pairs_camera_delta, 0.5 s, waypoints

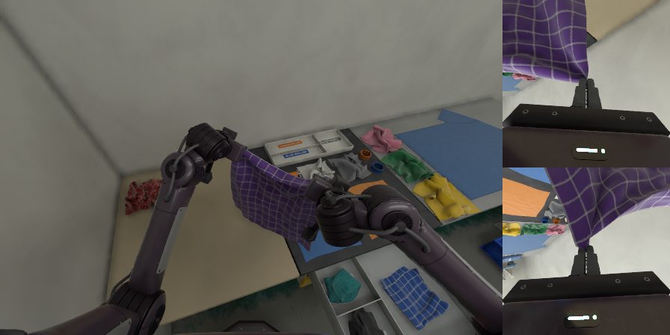R 204 39 556, 25 -26 93, -87 -48 10, 2. L -53 -64 646, 20 -6 98, -88 -45 15, 2. Base. Head 0 49. Camera 1642, 0 -66 -75

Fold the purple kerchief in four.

R: position x=+0 y=+0 z=+1 rotation rx=-0.2 ry=+0.1 rz=+0.1 grip=+1 | L: position x=+0 y=+0 z=+1 rotation rx=-0.1 ry=+0.1 rz=+0.0 grip=+1 | base forward=+1 left=+0 turn_left=+0.1
